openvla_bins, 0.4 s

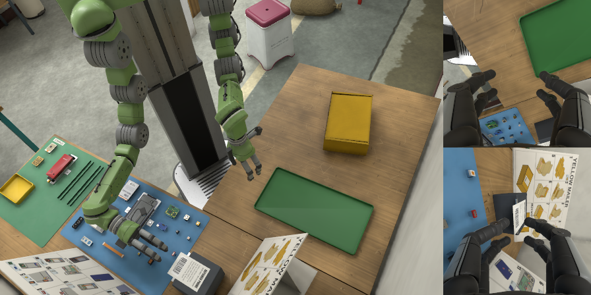R -194 333 1085, 85 51 -13, 11 -42 -90, 24, tips 18 -20 147, 18 20 147, -18 20 147, -18 -20 147. L 82 66 1172, 22 61 76, 56 56 -61, 72, tips 18 44 147, 18 -44 147, -18 -44 147, -18 44 147. Base. Camera 1128, -17 -57 -80

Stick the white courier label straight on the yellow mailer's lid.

145 142 133 124 132 125 47 128 128 128 128 128 128 128 128 128 128 128 128 128 128 128 128 128 128 147 128 128 128 128 128 128 128 128 128 128 128 128 128 128 128
